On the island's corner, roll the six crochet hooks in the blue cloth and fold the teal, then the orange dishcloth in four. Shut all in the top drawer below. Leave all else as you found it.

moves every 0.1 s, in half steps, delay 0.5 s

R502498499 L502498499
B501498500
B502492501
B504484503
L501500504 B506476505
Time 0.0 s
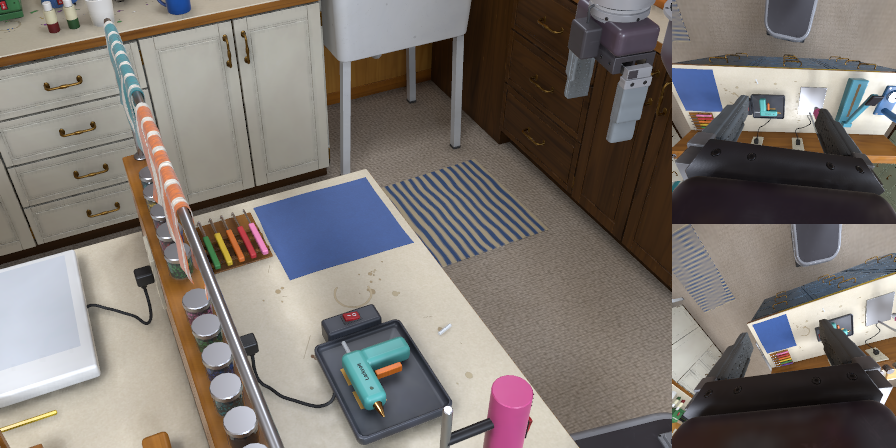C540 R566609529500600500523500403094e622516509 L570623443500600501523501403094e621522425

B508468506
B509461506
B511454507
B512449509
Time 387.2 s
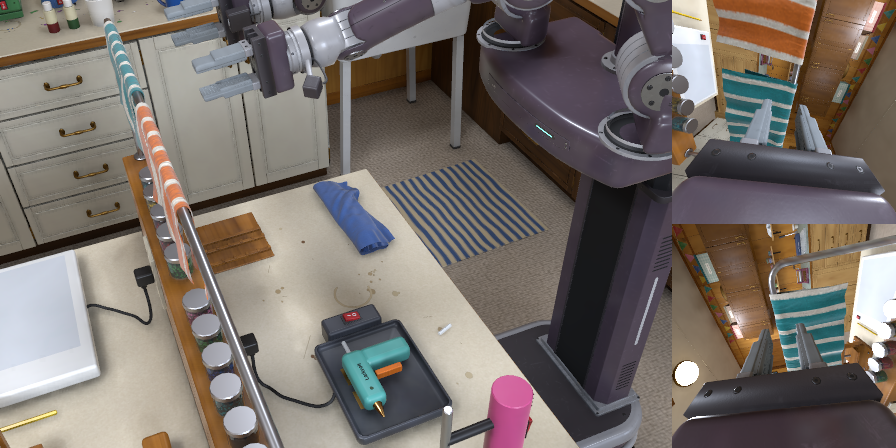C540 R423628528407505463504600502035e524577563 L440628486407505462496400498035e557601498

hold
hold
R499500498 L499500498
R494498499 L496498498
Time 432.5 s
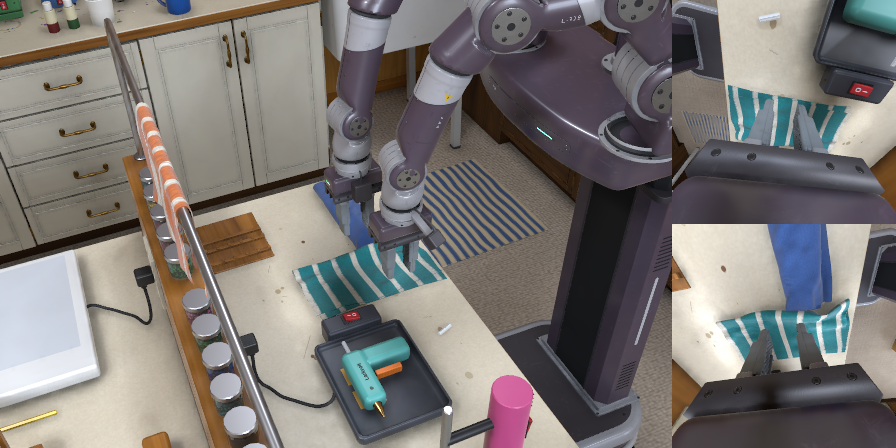C540 R497728514502600495592500540036e517607533 L512728487498600505408500460030e548610486

R503520497 L498520504
R502520499 L500520503
R502520499 L501520502
R503520500 L501518502
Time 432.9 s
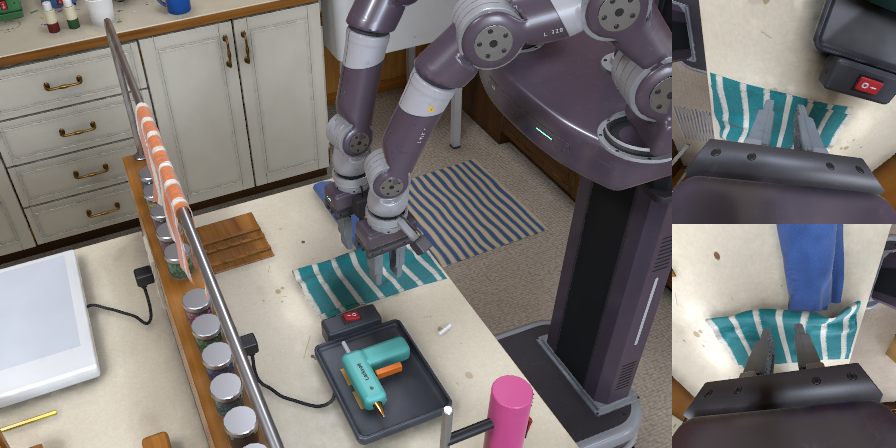C540 R497734511502600496589500545031e516612531 L507734490498600504411501455030e544617488

R502518499 L501516502
R500516500 L500514500501500502500
R501514502 L502516499
R501508502 L503510500
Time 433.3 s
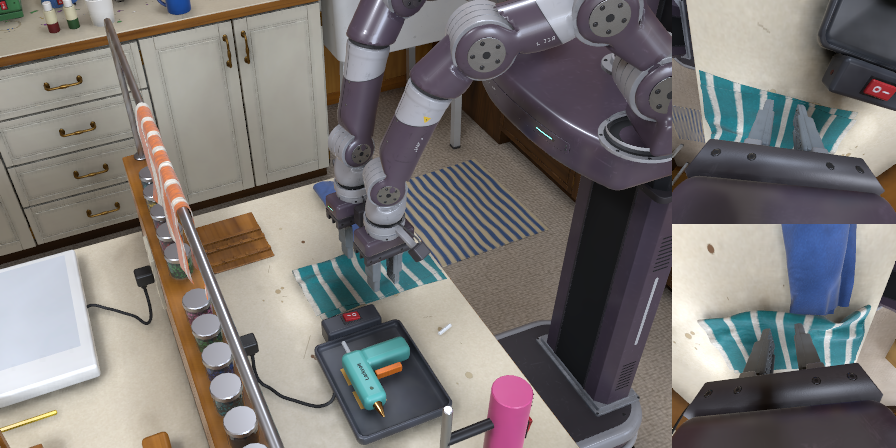C540 R497739511502600496589500546031e515617530 L507739490498600504411500454030e542621488

R503504500 L501502502
R503500500500500500497
R503498500500500500496
hold
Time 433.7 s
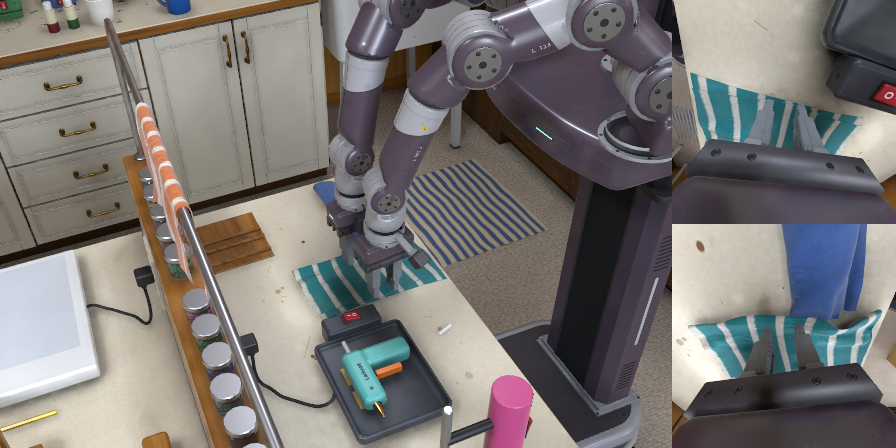C540 R497743511502600495589501546031e515620529 L507743490498600505411500454030e542624488

R500498500500500500503
hold
R501498502
hold
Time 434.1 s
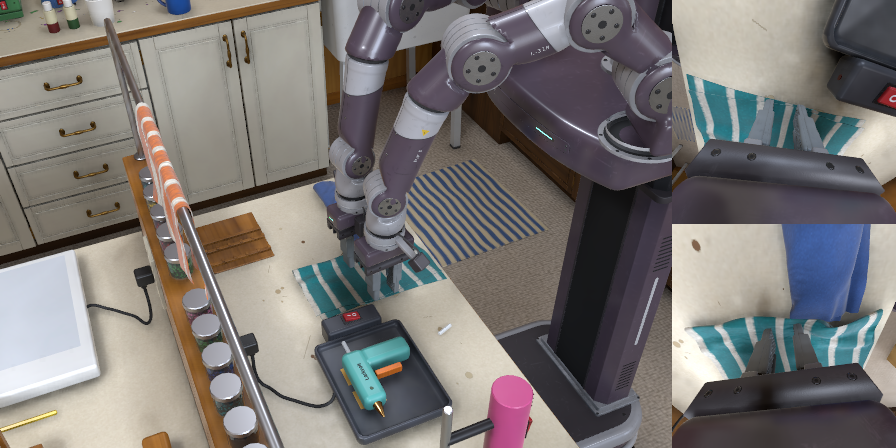C540 R497743511502600495589501546027e515621529 L507743490498600505411500454030e542625488

hold
R503500500 L501500502
R503502500 L501502502
R503504500 L501502502
R500504500 L503502500
R500502500 L503504500
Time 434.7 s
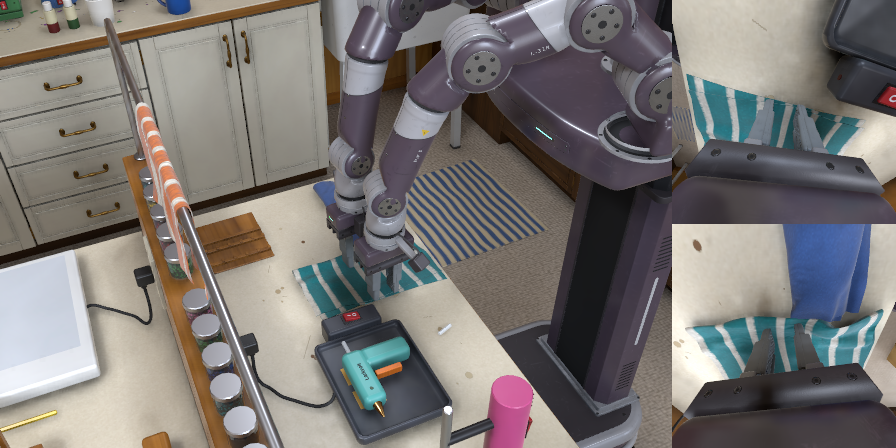C540 R497743511502600496589500546030e515621529 L507743490498600505411500454030e542625488

R501502502
R503504500 L500502500
R503504500
R503504500 L501502502
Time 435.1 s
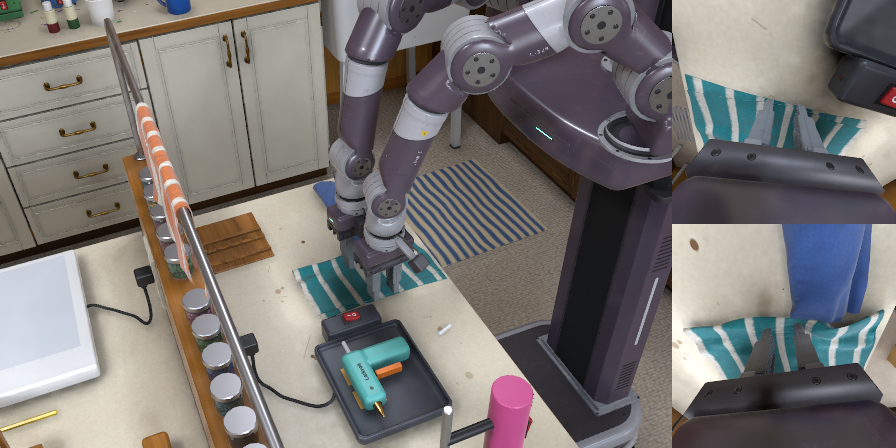C540 R497744511502600496589500546030e514622529 L507744491498600505411500454030e541625488

L501504502
hold
hold
R501504502499500498497 L503504500500500500496
